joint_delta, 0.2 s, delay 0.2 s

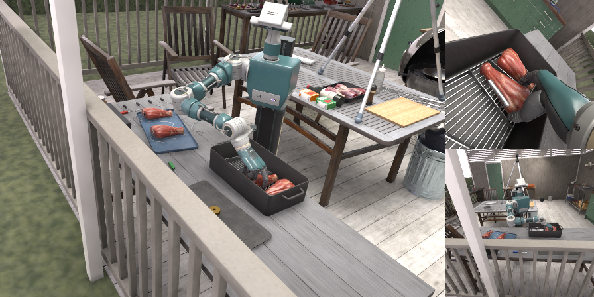R joints 74 20 -82 92 79 -56 -6, 516 137 54, 0 1 -100, 26 97 0, 71, tips 15 4 126, 24 90 126, 6 90 125, -10 43 55, -22 42 50. Torso joints 626. Base. Camera 1690 469 888, -80 -32 -50, -42 90 8

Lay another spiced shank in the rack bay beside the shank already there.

R499499499499500502500485t502528498i499486500m500485498r500500500l500500500 B500500500
